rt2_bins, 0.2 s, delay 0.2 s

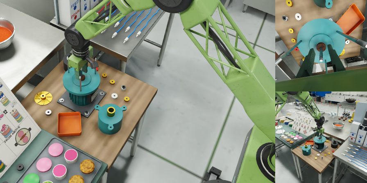R 920 2 169, -1 0 -100, 0 100 0, 40. Base. Camera 417 723 1190, 19 -59 -78, -88 -45 12

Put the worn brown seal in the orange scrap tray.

0 128 128 125 128 128 128 158 128 128 128
